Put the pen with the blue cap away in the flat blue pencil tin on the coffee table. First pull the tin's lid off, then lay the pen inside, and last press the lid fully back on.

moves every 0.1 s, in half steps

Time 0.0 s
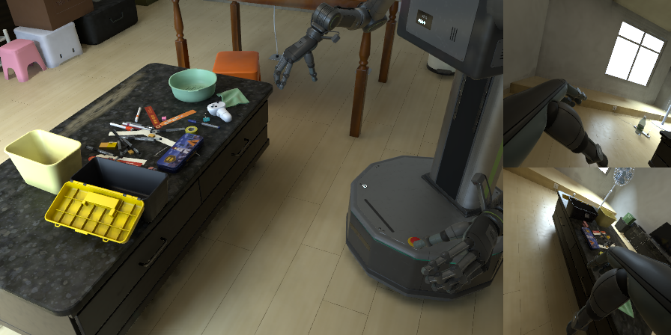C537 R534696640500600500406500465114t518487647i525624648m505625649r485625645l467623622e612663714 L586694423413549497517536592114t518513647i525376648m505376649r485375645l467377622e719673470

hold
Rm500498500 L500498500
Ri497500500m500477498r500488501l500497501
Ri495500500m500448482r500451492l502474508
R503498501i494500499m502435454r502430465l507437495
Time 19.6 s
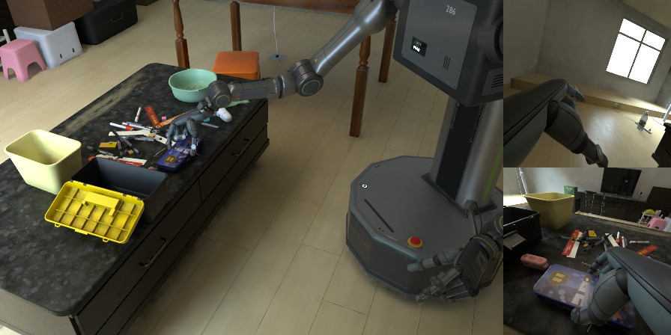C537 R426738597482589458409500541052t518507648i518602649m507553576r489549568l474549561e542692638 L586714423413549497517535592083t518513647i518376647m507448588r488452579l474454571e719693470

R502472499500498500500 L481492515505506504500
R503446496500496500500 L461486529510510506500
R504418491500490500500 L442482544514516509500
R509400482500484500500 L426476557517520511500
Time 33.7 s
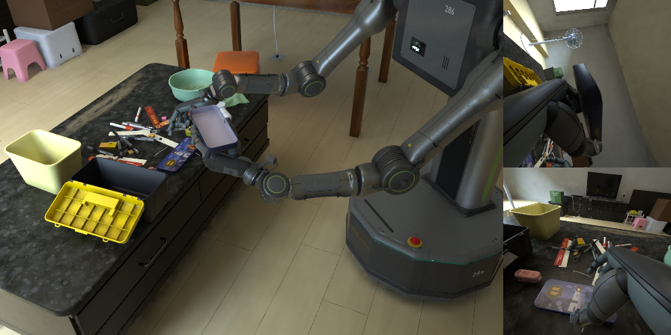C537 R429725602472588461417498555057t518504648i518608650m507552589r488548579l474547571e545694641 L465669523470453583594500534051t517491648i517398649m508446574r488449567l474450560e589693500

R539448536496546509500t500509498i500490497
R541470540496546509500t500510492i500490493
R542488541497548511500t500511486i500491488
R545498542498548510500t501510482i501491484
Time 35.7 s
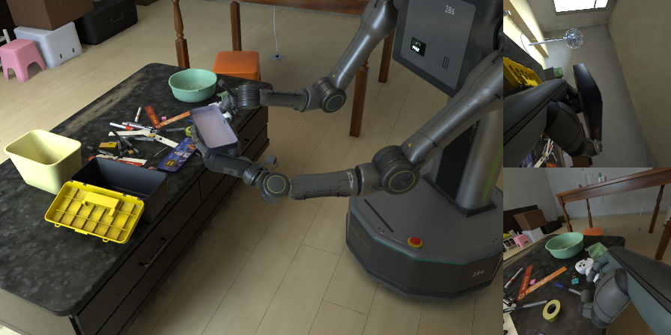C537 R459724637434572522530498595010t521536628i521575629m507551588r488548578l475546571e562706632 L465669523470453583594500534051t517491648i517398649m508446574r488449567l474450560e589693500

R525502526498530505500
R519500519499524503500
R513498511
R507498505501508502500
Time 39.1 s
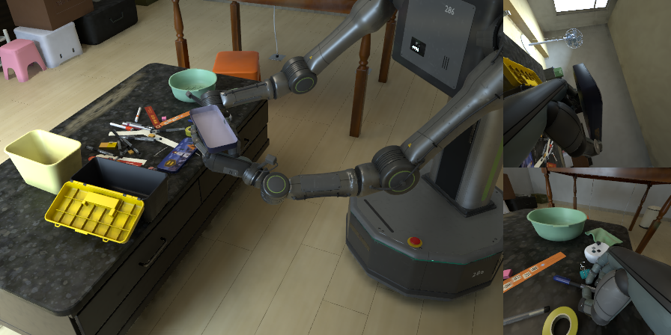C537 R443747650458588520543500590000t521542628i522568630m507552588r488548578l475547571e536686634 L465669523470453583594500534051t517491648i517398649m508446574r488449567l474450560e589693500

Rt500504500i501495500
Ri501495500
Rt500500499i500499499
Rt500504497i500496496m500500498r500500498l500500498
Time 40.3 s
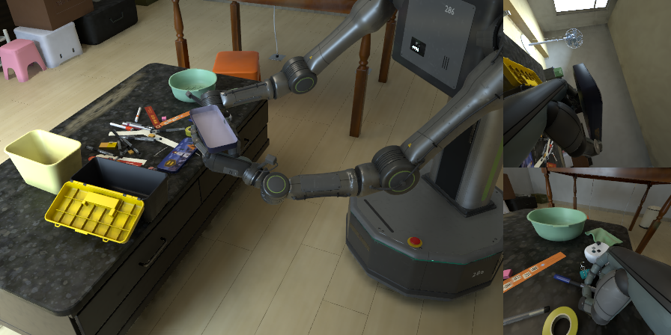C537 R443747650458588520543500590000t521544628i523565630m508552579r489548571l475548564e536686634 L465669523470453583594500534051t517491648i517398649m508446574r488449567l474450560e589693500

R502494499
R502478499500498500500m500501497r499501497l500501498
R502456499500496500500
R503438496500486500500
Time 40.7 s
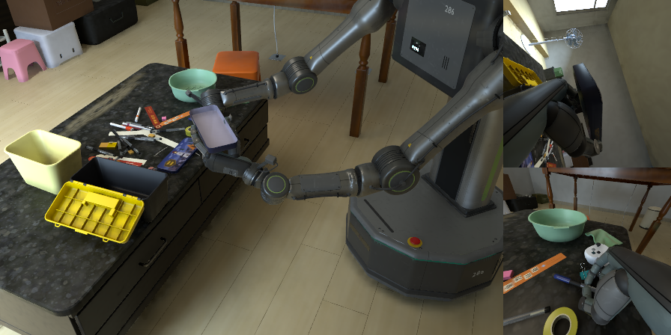C537 R443744650458588520542500591000t521544628i523565630m508553575r488549568l474548561e536687635 L465669523470453583594500534051t517491648i517398649m508446574r488449567l474450560e589693500

R505432493500474500500m500501499r500502499l500501499
R507430487500464500500
R507426483500456500500
R508422471500454500500
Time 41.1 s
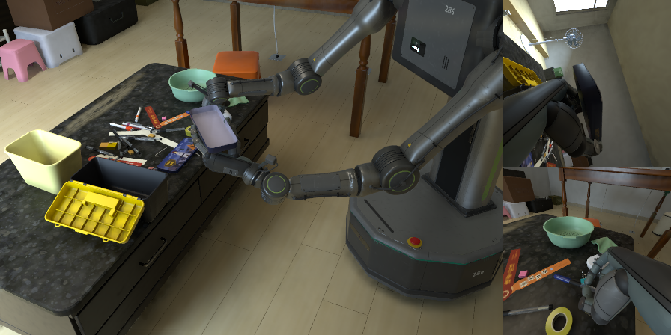C537 R443734648455589512527500596000t521544628i523565630m508554574r488551567l474549561e542691640 L465669523470453583594500534051t517491648i517398649m508446574r488449567l474450560e589693500

R511420460501452502500
R513418443501452502500
R516418431501450502500
R516418419500450500500
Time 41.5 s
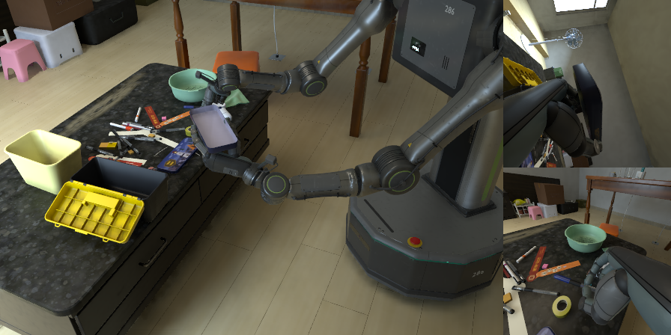C537 R445721640453588500501500600000t521544628i523565630m508554574r488551567l474549561e547695644 L465669523470453583594500534051t517491648i517398649m508446574r488449567l474450560e589693500

R516418415500450500500
R517418412500450500500
R516420410500450500500
R516418410498450501500
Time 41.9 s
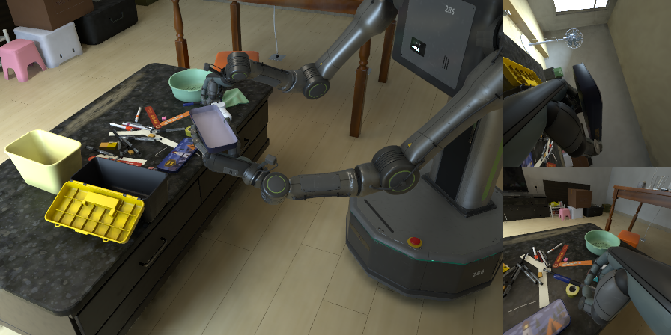C537 R448708625455589488473500596000t521544628i523565630m508554574r488551567l474549561e549697642 L465669523470453583594500534051t517491648i517398649m508446574r488449567l474450560e589693500

R515418408498452501500
R516418410498452501500
R515418408500452500500
R515418408500450500500
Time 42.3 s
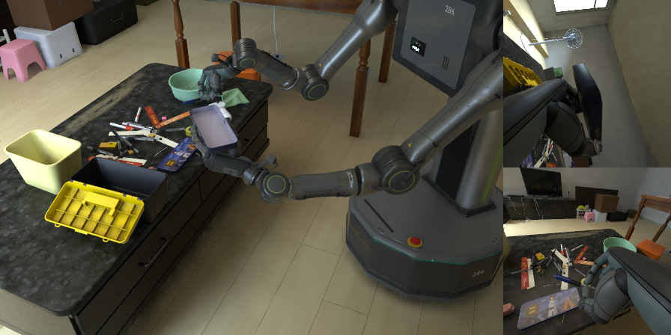C537 R450697612459588477452500587000t521544628i523565630m508554574r488551567l474549561e547696638 L465669523470453583594500534051t517491648i517398649m508446574r488449567l474450560e589693500

R515418408500450500500
R515418408498450501500
R515418408498450501500
R515416408498450501500
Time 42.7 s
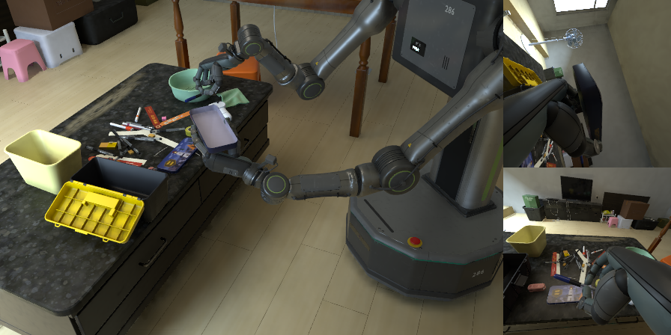C537 R453683595468588466427500569000t521544628i523565630m508554574r488551567l474549561e542692633 L465669523470453583594500534051t517491648i517398649m508446574r488449567l474450560e589693500

R515416408500450500500
R515416408500452500500
R515418408500452500500
R516420406497452499500
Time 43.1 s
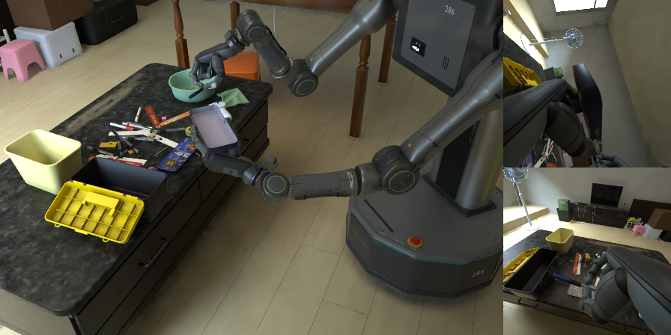C537 R455670580478589459412500547000t521544628i523565630m508554574r488551567l474549561e535686628 L465669523470453583594500534051t517491648i517398649m508446574r488449567l474450560e589693500

R515424404497450499500
R517432399497450499500
R516440392500450500500
R519450384500450500500
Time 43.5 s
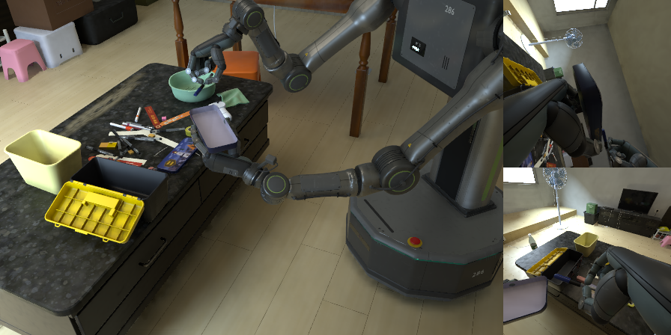C537 R458659564490588454402500521000t521544628i523565630m508554574r488551567l474549561e528678621 L465669523470453583594500534051t517491648i517398649m508446574r488449567l474450560e589693500

R519460377500452500500
R519470373498452501500
R521478367498452501500
R521486367497452499500
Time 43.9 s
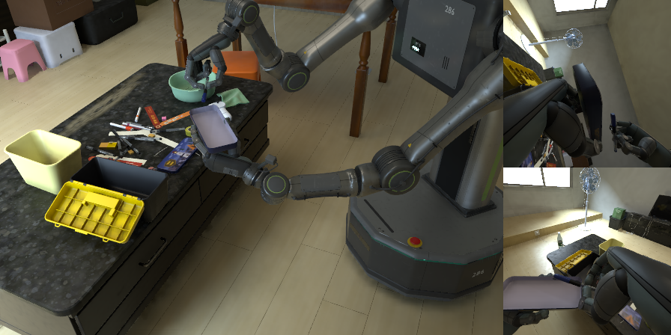C537 R461654544503589454400500494000t521544628i523565630m508554574r488551567l474549561e526672609 L465669523470453583594500534051t517491648i517398649m508446574r488449567l474450560e589693500

R523490366497454499500
R519508382498460501500
R515528404498468501500
R511548438498478501500
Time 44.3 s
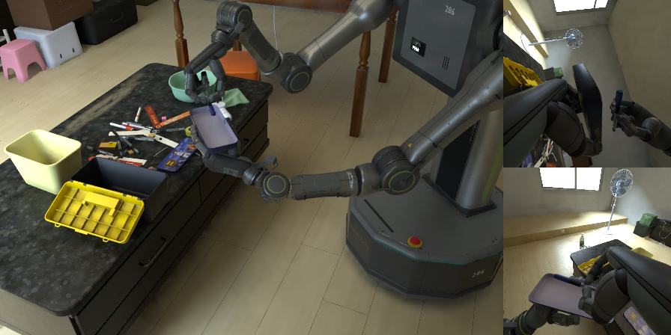C537 R465654524514589456405500470000t521544628i523565630m508554574r488551567l474549561e527667598 L465669523470453583594500534051t517491648i517398649m508446574r488449567l474450560e589693500

R507558467
R503560489
R503556496
R502540499
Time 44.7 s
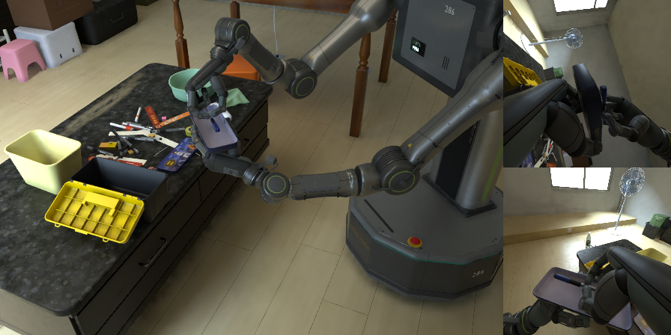C537 R466664520517588456406500465000t521544628i523565630m508554574r488551567l474549561e530671596 L465669523470453583594500534051t517491648i517398649m508446574r488449567l474450560e589693500

hold
hold
hold
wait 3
R501498502
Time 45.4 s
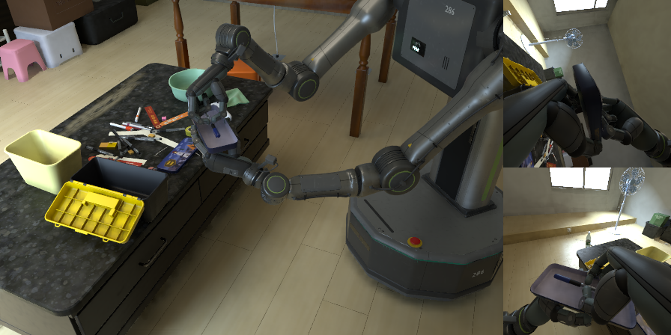C537 R466667520516588456406500465000t521544628i523565630m508554574r488551567l474549561e532673596 L465669523470453583594500534052t517491648i517398649m508446574r488449567l474450560e589693500

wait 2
Rt501506498i501494497
R503498501t500501500i500499500
Rt500499500i500501500
hold
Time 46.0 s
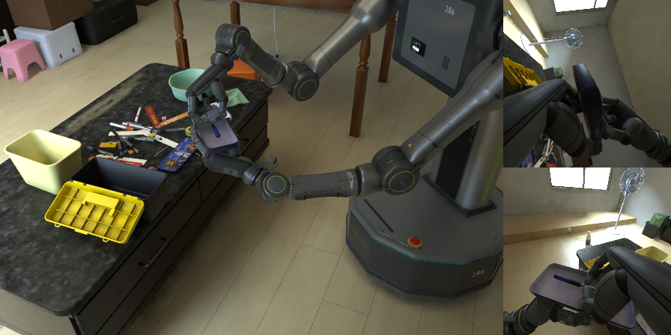C537 R466667520516588456406500465000t521544628i523565630m508554574r488551567l474549561e532673597 L465669523470453583594500534052t517491648i517398649m508446574r488449567l474450560e589693500

Rt500498500i500502500
Rt500498500i500502500m500500501r500500501l500500501
Rt500495500i499507500m500499506r500498505l501497503
Rt499492500i498509499m500499507r500499504l501498506
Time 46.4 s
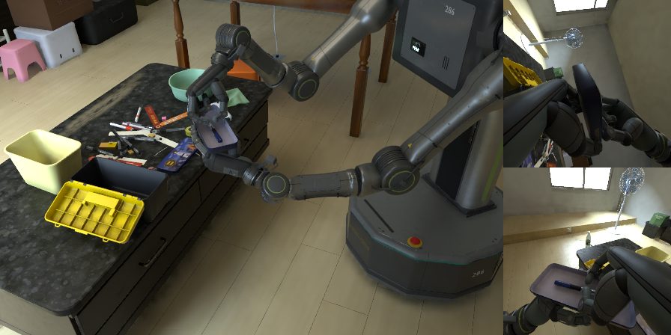C537 R466667520516588456406500465002t521541628i523568630m508553576r488550568l474549562e532673597 L465669523470453583594500534051t517491648i517398649m508446574r488449567l474450560e589693500

Ri498508500m500500507r500498508l501499504
Rt500497500m500500507l500500503
Rm500499506r500499505l500500502
Rm500499505l500500502
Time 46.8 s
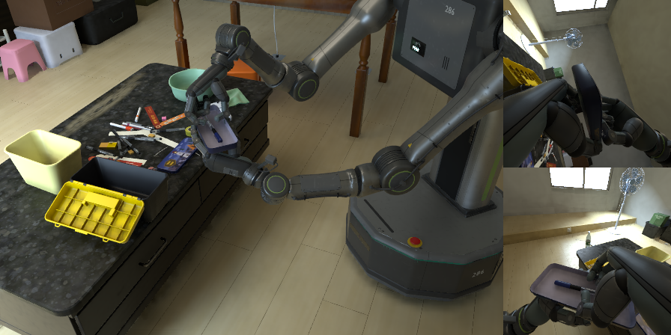C537 R466667520516588456406500465011t521535628i521576630m508552586r488548576l474547567e532673597 L465669523470453583594500534051t517491648i517398649m508446574r488449567l474450560e589693500

Rr500500502l500500502
Rl500500502
Rl500500502
Rl501500502
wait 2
R503476501i500501499
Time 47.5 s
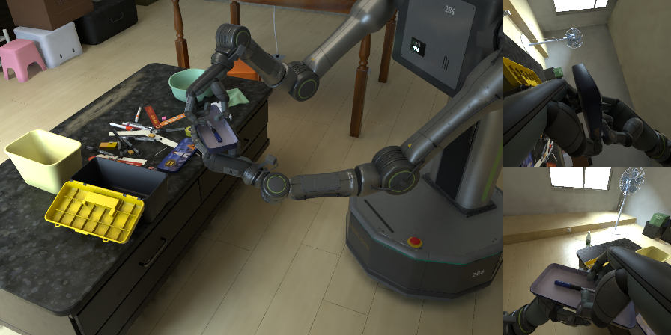C537 R466667520516588456406500465011t521535628i521576630m508552588r488548578l475547570e532673597 L465669523470453583594500534052t517491648i517398649m508446574r488449567l474450560e589693500

R500456504
R491440525500504500500
R479444550500508500500
R464462582500514500500
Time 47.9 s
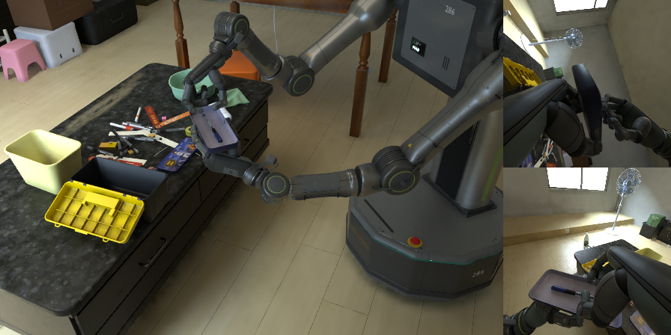C537 R464659525515588455405500468011t521535628i521577629m508552588r488548578l475547570e528670598 L465669523470453583594500534052t517491648i517398649m508446574r488449567l474450560e589693500

R454482605500516500500
R448496620500518500500
R446504625500518500500
R446508625502520499500
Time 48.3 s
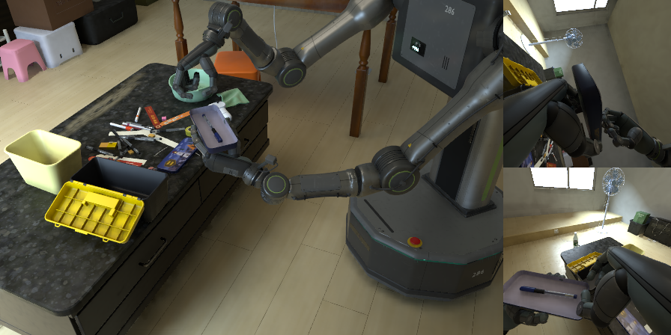C537 R455658543511588454403500477011t521535628i521577629m508552588r488548578l475547570e523669613 L465669523470453583594500534052t517491648i517398649m508446574r488449567l474450560e589693500

R446510625502520499500
R448522622500522500500
R448538617501522502500
R453558608501524502500
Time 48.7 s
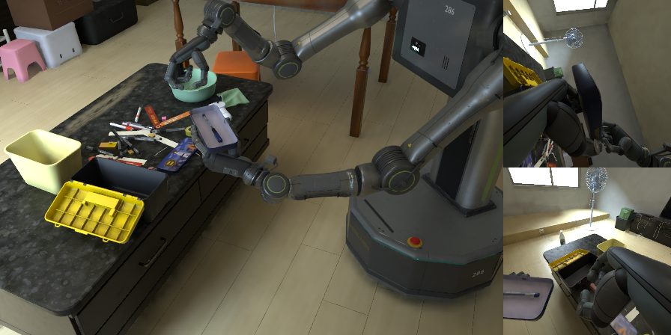C537 R446663563505588453401500489011t521535628i521577629m508552588r488548578l475547570e522669629 L465669523470453583594500534052t517491648i517398649m508446574r488449567l474450560e589693500

R457576599501524502500
R464594587500526500500
R470606577500526500500
R474612568503524501500
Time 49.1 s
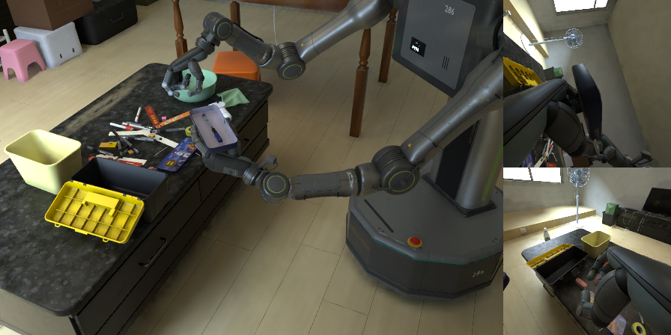C537 R439678577499588453400501503011t521535628i521577629m508552588r488548578l475547570e526675640 L465669523470453583594500534052t517491648i517398649m508446574r488449567l474450560e589693500

R476616562503524501500
R475618560503524501500
R475620560501524502500
R477618559501524502500
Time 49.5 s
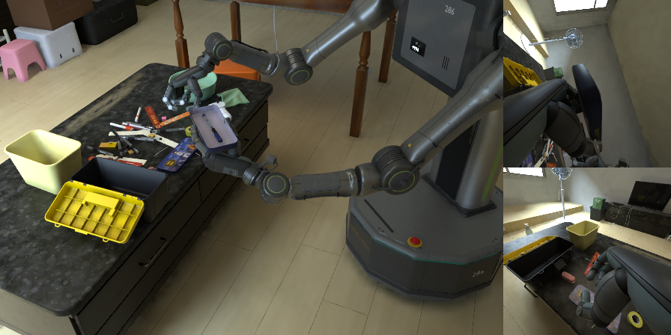C537 R434697587493589454401501516011t521535628i521577629m508552588r488548578l475547570e533683644 L465669523470453583594500534052t517491648i517398649m508446574r488449567l474450560e589693500

R477618559501524502500
R478618557501524502500
R479616554501526502500
R482608543501524502500
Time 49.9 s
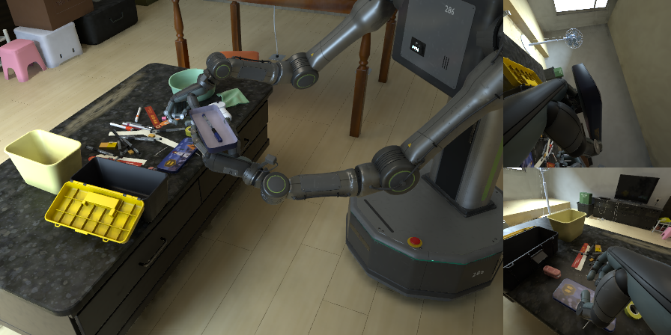C537 R430716596487589456404501529011t521535628i521577629m508552588r488548578l475547570e539688646 L465669523470453583594500534052t517491648i517398649m508446574r488449567l474450560e589693500

R488598533501524502500
R492580524501520502500
R495562516503518501500
R498538510
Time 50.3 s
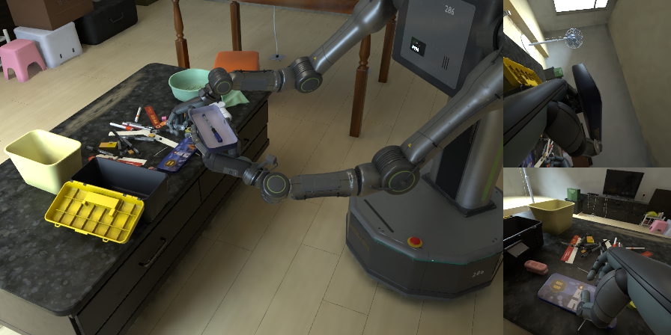C537 R428729600483589457407500538011t521535628i521577629m508552588r488548578l475547570e542691645 L465669523470453583594500534052t517491648i517398649m508446574r488449567l474450560e589693500

hold
hold
hold
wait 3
R501494497
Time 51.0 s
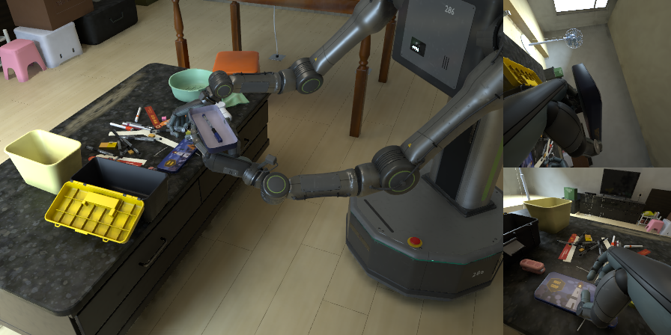C537 R428731601482589459408500540011t521535628i521577629m508552588r488548578l475547570e543692644 L465669523470453583594500534052t517491648i517398649m508446574r488449567l474450560e589693500

hold
hold
R501496497
hold
hold
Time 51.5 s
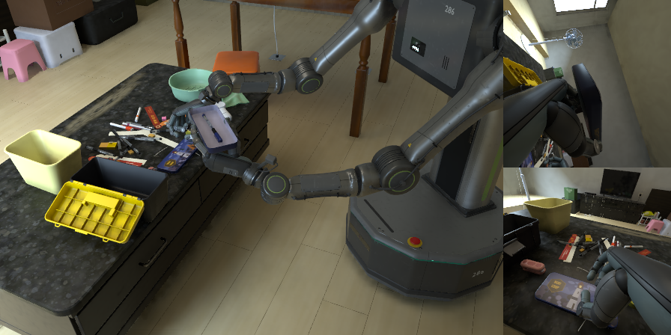C537 R428731601482589459408500540011t521535628i521577629m508552588r488548578l475547570e543692643 L465669523470453583594500534052t517491648i517398649m508446574r488449567l474450560e589693500

hold
Rt499499502i499501503
Rt500491510i498510512
Rt500478519i497528520
Rt501461517i497538515
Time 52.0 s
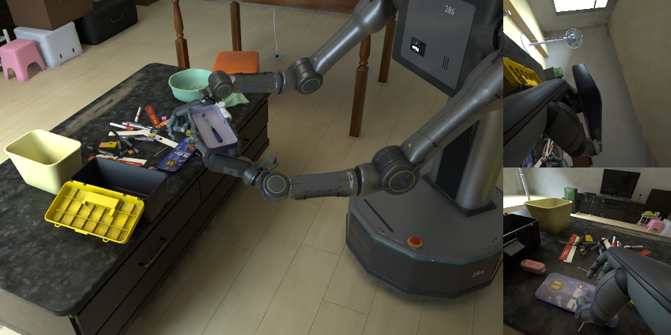C537 R428731600482589459408500540036t521520643i518597647m508552588r488548578l475547570e543692643 L465669523470453583594500534052t517491648i517398649m508446574r488449567l474450560e589693500

Rt499465510i500533506
Rt497474501i501516500
Ri501507499
hold
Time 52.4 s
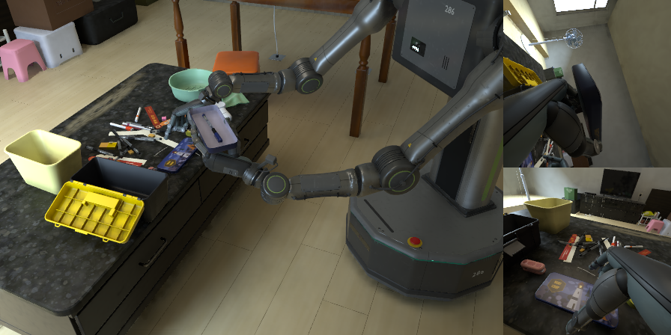C537 R428731600482589459408500540081t519488647i518622648m508552588r488548578l475547570e543692643 L465669523470453583594500534052t517491648i517398649m508446574r488449567l474450560e589693500

Ri500502499
R501500497502500499500t500504501i500496501
R497504495509500495500t500505501
R496508488519498493500t500510502i500491502m500500499r500500499
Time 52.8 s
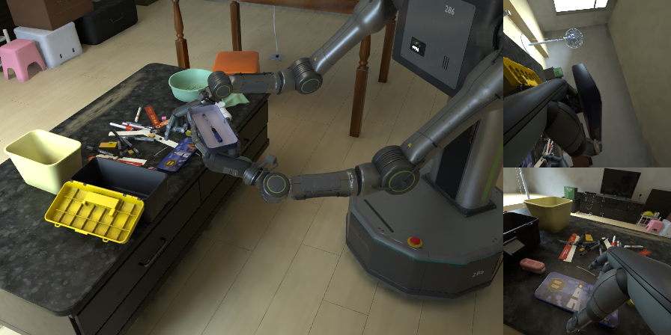C537 R427732600483590461408500540076t519492648i518619649m508552588r488548578l475547570e542692643 L465669523470453583594500534052t517491648i517398649m508446574r488449567l474450560e589693500

R493512486528498488500t499502500i499497500m500500501r500500501
R493516481534498487500t499503501i499497501m499500500
R491520482536500486500t500499499i500502499m500500501
R493522481534498487500
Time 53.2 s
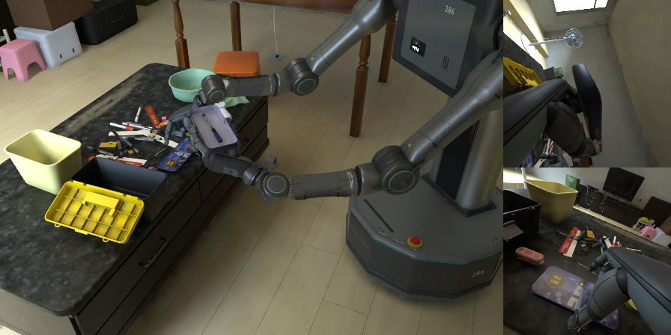C537 R426735598490597477408500539071t518495649i518616650m507552588r488548579l475547570e537688634 L465669523470453583594500534052t517491648i517398649m508446574r488449567l474450560e589693500

R493528483529498487500t500499499
R496530488522498491500
R499532494513500495500
R501526497
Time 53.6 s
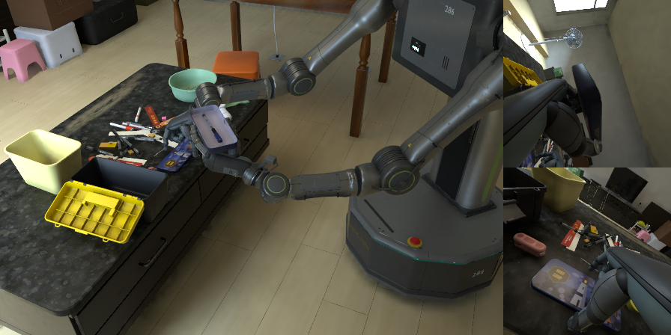C537 R426741597496599488408501539072t518494648i518617649m508552589r488548579l475547571e533684626 L465669523470453583594500534052t517491648i517398649m508446574r488449567l474450560e589693500

hold
hold
R502498499
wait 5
R503498501
hold
hold
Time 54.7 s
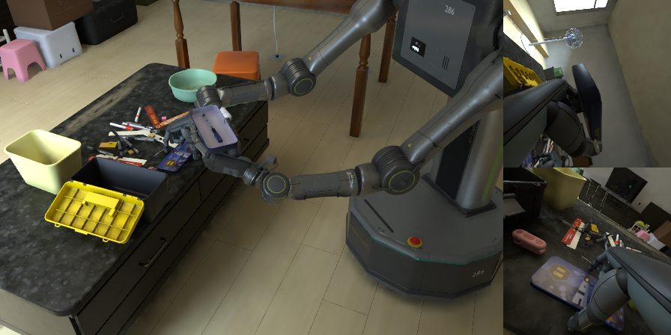C537 R426742597495599488408500539072t518494648i518617649m508552589r488548579l475547571e534684625 L465669523470453583594500534052t517491648i517398649m508446574r488449567l474450560e589693500

Rt500504500i500495500
R502500499t500508500i500491500
Rt500511500i500489500
Rt500512500i500489500
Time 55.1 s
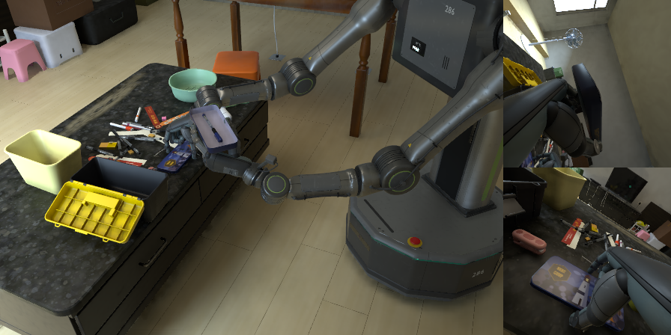C537 R426742597495599488408500539061t518501648i518607649m508552589r488548579l475547571e534684625 L465669523470453583594500534052t517491648i517398649m508446574r488449567l474450560e589693500

Rt500513500i500489500
Rt500514500i500493500
Rt500503500i500498500
Rt500506501i500494501m500500499r500500499
Rt500510501i500489501m500500496r500500496l500500497
Rt501512500i501487500
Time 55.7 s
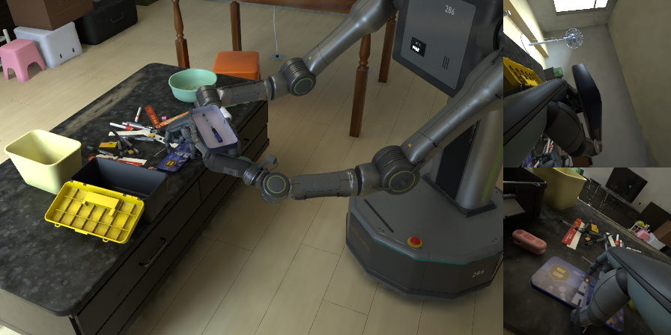C537 R425742597495599488408500539054t518505648i518603649m508552587r488548578l475547570e533684625 L465669523470453583594500534052t517491648i517398649m508446574r488449567l474450560e589693500

R503502501m500500496r500500496l501500497
Rt500512500m500500496r500500497l501501497
Rm500500496r500500497l501501497
Rm500500496r500500497l500501497
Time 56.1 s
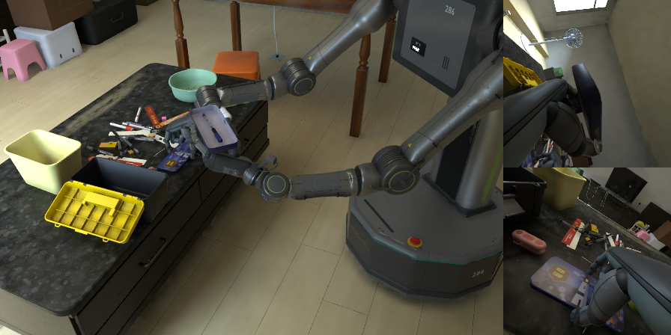C537 R425742597495599488408500539053t518505648i518602649m508552582r489548573l475548566e533684625 L465669523470453583594500534052t517491648i517398649m508446574r488449567l474450560e589693500

R504490500m500500496r500501497l500500497
R504468498500498500500m500500496r499501497
R503438494500494500500t500513500m500500497r499501497l500501497
R502408486501488502500m500501497r499501497
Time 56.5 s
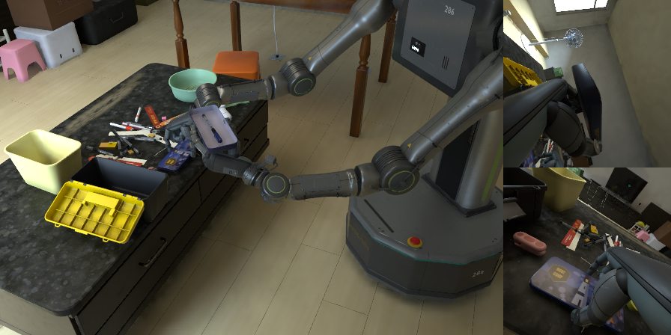C537 R426739597495599488407500538053t518506648i518602649m508552577r488549569l475548562e534684626 L465670523470453583594500534052t517491648i517398649m508446574r488449567l474450560e589693500

R502388474500482500500
R503378462500478500500
R503370449500476500500m500501499r500502499l500501499
R504370439500476500500
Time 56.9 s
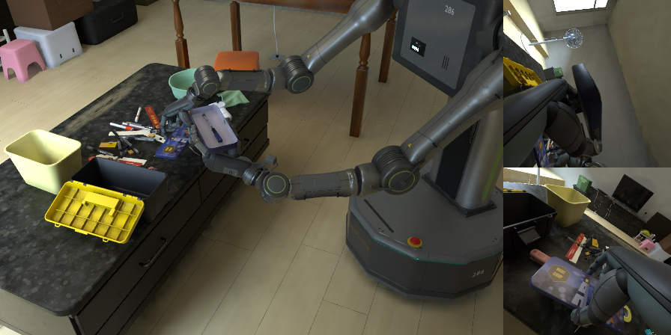C537 R426721592496599488404499528054t518506648i518602649m508553575r488550567l474549561e531682627 L465669523470453583594500534052t517491648i517398649m508446574r488449567l474450560e589693500

R505370432500476500500
R506372429502476499500
R505372427500476500500
R506372429500478500500
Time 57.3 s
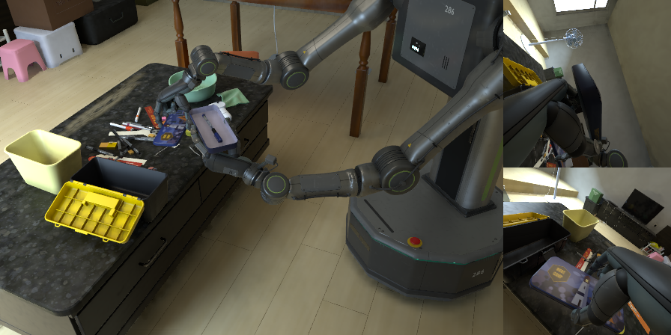C537 R426701581497599488401499515054t518506648i518602649m508554574r488551567l474550560e526675622 L465669523470453583594500534052t517491648i517398649m508446574r488449567l474450560e589693500

R506374429500478500500
R506374429500478500500
R506374429500478500500
R506374429500478500500
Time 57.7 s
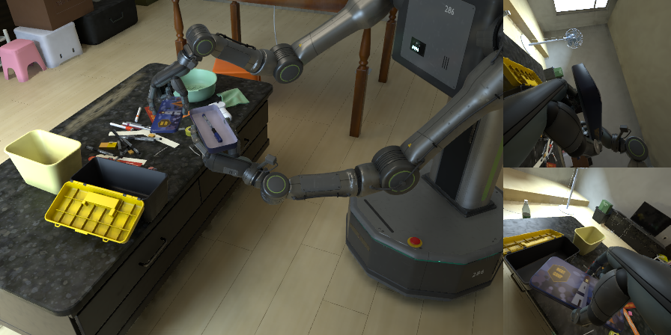C537 R427681570498599488400499503054t518506648i518602649m508554574r488551567l474550560e520666616 L465669523470453583594500534052t517491648i517398649m508446574r488449567l474450560e589693500

R511376426500476500500t502513501i500489500
R520382422501476502500
R534392414500476500500
R551408408500476500500
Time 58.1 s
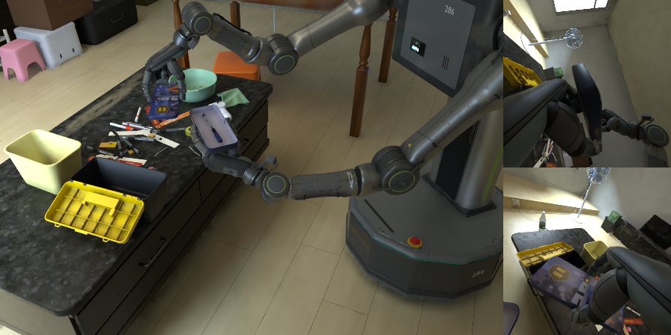C537 R429663558499599488401498490054t519506648i517602649m508554574r488551567l474550560e516654609 L465669523470453583594500534052t517491648i517398649m508446574r488449567l474450560e589693500

R569428403500478500500
R586450401500478500500t500511500
R596468403500480500500
R600480402500480500500
